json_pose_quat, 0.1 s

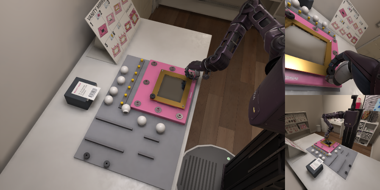R 336 -267 64, 0 0 -100, 91 -42 0, 24, tips 12 20 104, 20 56 105, 5 57 106, -8 36 47, -19 35 43. Base. Camera 380 521 943, 14 -56 -82, -95 -31 4
{"arm": {"position": [0.336, -0.267, 0.064], "rotation": [0.001, 0.842, 0.540, -0.002], "gripper": 0.024, "thumb": [0.012, 0.020, 0.104], "index": [0.020, 0.056, 0.105], "middle": [0.005, 0.057, 0.106], "ring": [-0.008, 0.036, 0.047], "little": [-0.019, 0.035, 0.043]}, "base": [0.000, 0.000, 0.000]}

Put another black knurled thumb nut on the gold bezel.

{"arm": {"rotation": [-0.004, 0.789, 0.615, -0.001], "gripper": 0.026, "thumb": [0.012, 0.019, 0.104], "index": [0.020, 0.058, 0.105], "middle": [0.005, 0.059, 0.106], "ring": [-0.008, 0.035, 0.047], "little": [-0.018, 0.035, 0.043]}}
